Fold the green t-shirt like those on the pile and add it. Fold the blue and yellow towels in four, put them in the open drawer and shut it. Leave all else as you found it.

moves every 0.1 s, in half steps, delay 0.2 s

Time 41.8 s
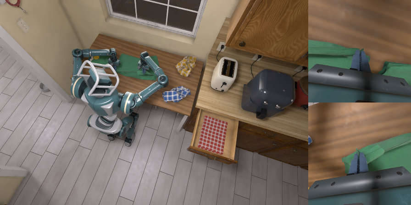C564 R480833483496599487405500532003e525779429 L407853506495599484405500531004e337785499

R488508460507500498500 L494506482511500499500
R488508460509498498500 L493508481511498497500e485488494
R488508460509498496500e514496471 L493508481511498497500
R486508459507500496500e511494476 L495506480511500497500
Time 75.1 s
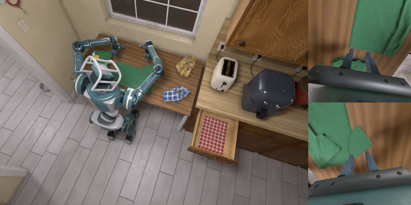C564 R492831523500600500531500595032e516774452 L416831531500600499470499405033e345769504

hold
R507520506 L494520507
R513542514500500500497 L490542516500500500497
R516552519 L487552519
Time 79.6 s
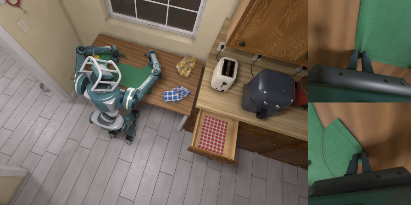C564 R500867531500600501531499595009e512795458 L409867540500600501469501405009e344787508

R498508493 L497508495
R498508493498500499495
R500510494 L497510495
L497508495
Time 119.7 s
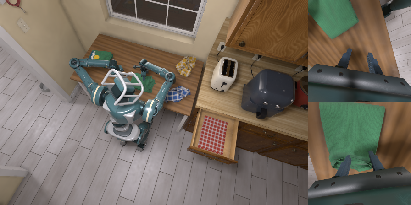C564 R481851484498600497504503600052e540782439 L424829476506598516417514446045e344776463

R497508489503534497500 L463492515501482498500
R498518491502524499500 L474494512499486498500
R502532494500510500500
R504540499 L500500500
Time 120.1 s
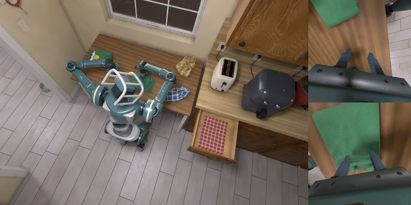C564 R480853482500600500530500595055e540782439 L415828480506598516426515435049e338779458

R504542501
R502528499
R501512498
hold
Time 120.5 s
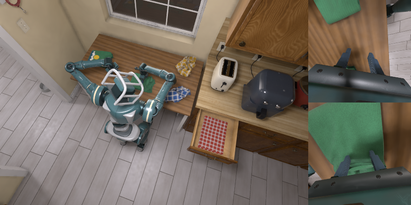C564 R481861481500600499531501595055e540786440 L415828480505599516426515434049e338779458

hold
hold
R513500497
R527500493
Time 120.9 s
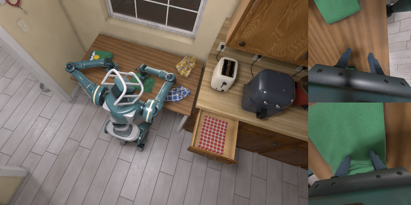C564 R481862481500600500531500595055e540786439 L415828480505599516426515434049e338779458

R534500490
R532500488
R532500488
R532502490
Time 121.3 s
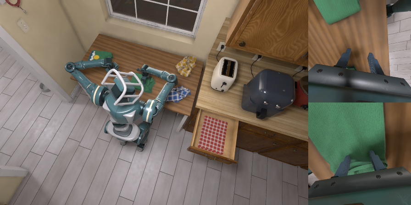C564 R487862479500600500531500595055e546786436 L415828480505599516426515434049e338779458

R534502490501502498500
R534500490
R532500490
R532502490
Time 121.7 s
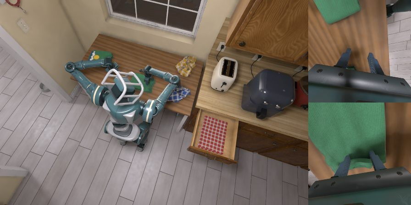C564 R494862477500600500531500595055e551785432 L415828480505599516426515434049e338779458

R532502490
R532500490e520492480
R532500490 Le499496498
R532500490
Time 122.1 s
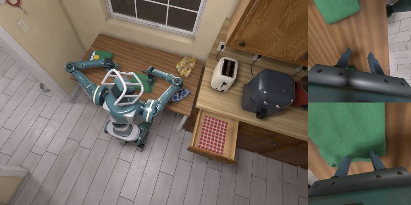C564 R500862475500600500531500595055e556785428 L415828480505599516426515434049e338779458

R532500490
R530502489
R519502493
R507500498
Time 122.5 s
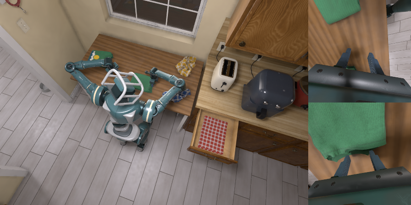C564 R507862473500600500531500595055e560785423 L415828480505599516426515434049e338778457

hold
hold
R498476499
R494454500
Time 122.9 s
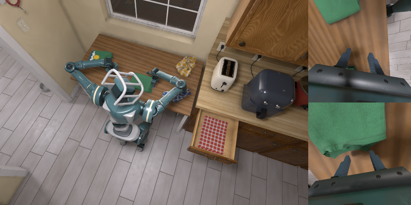C564 R509862472500600500531500595055e561785423 L415828480505599516426515434049e338778457

R494442500
R490446499500500500505
R474460503
R452476510499500502508
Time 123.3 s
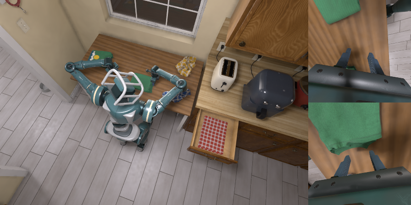C564 R508851472500600500531500595057e561780422 L415828480505599516426515434049e338778457

R443482514
R443482514500500500506
R443482512e456480532
R443484512500500500505e457484530
